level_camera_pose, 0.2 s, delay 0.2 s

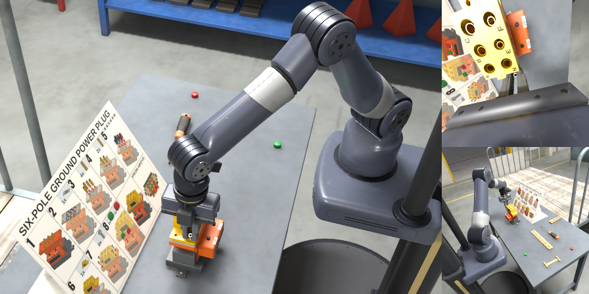R -25 929 737, 0 100 0, 96 0 -26, 10. Base. Camera 1893, 3 68 74, 100 -4 0
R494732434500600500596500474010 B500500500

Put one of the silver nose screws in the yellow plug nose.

R494731434500600500596500474006
